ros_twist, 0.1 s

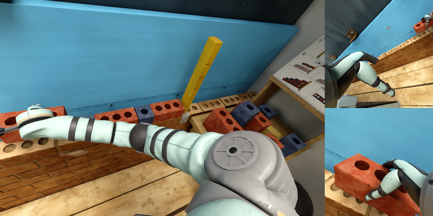R 681 -49 716, 31 27 -91, 86 -48 15, 81, tips 11 -3 105, 17 93 100, 2 91 103. L 320 458 1119, 0 0 -100, -100 0 0, 81, tips 13 10 103, 18 -89 104, 3 -90 105. Base. Head -49 38. Camera 192 -64 1243, 33 -60 -73, -72 -66 21

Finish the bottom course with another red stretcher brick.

right_twist: {linear: {x: 0.006, y: 0.007, z: -0.158}, angular: {x: 0.01, y: 0.01, z: 0.15}}
right_gripper: {position: 0.068}
right_thumb: {thumb_x: 0.000, thumb_y: 0.000, thumb_z: 0.000}
right_index: {index_x: 0.000, index_y: 0.000, index_z: 0.000}
right_middle: {middle_x: 0.000, middle_y: 0.000, middle_z: 0.000}
left_twist: {linear: {x: 0.000, y: 0.000, z: 0.000}, angular: {x: 0.00, y: 0.00, z: 0.00}}
left_gripper: {position: 0.081}
left_thumb: {thumb_x: 0.000, thumb_y: 0.000, thumb_z: 0.000}
left_index: {index_x: 0.000, index_y: 0.000, index_z: 0.000}
left_middle: {middle_x: 0.000, middle_y: 0.000, middle_z: 0.000}
cmd_vel: {linear: {x: 0.000, y: 0.000}, angular: {z: 0.00}}
head: {pan: 0.00, tilt: 0.00}
